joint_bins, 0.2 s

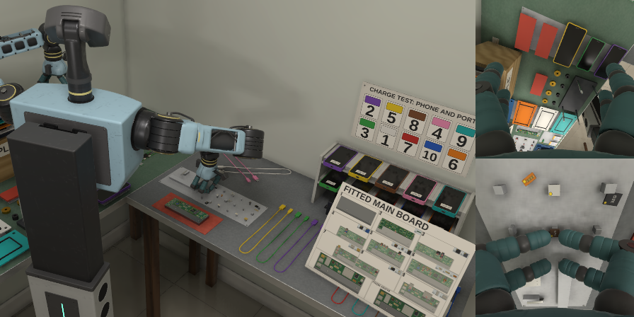R joints 66 51 -100 92 -106 58 66, 456 -240 855, 3 8 -100, -94 35 0, 7, tips 19 -11 109, 19 11 110, -19 12 109, -19 -12 109. L joints 116 73 -102 113 102 -98 130, 418 320 1177, 0 0 -100, 0 -100 0, 112, tips 19 66 131, 19 -66 131, -19 -66 131, -19 66 131. Torso joints 820. Base. Camera -1015 -670 1982, 83 18 -53, 25 -96 7

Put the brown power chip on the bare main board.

128 128 128 127 128 128 128 16 128 128 128 128 128 128 128 128 128 128 128 128 128 128 128 128 128 128 128 255 128 128 128 128 128 128 128 128 128 128 128 128 128 128 128 128
